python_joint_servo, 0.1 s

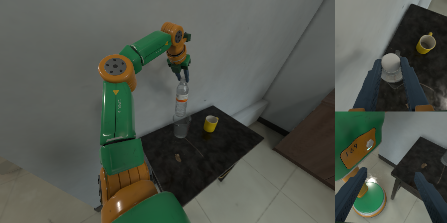R joints 121 44 -92 81 -18 97 -67, 281 -58 1191, -42 66 -62, 85 53 -1, 80. L joints -19 126 25 61 -73 74 20, 432 479 1165, 50 29 -82, 51 -86 1, 30. Torso joints 803. Camera 100 77 1383, 40 66 -63, 86 -52 0
right.servo_j([2.113, 0.761, -1.604, 1.413, -0.321, 1.696, -1.166])
right.gripper.move(0.080)
left.servo_j([-0.323, 2.191, 0.441, 1.058, -1.266, 1.298, 0.344])
left.gripper.move(0.030)
torso.move(0.803)

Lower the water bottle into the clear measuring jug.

right.servo_j([2.113, 0.766, -1.604, 1.418, -0.320, 1.696, -1.166])
left.servo_j([-0.353, 2.210, 0.449, 1.049, -1.256, 1.269, 0.353])
left.gripper.move(0.022)
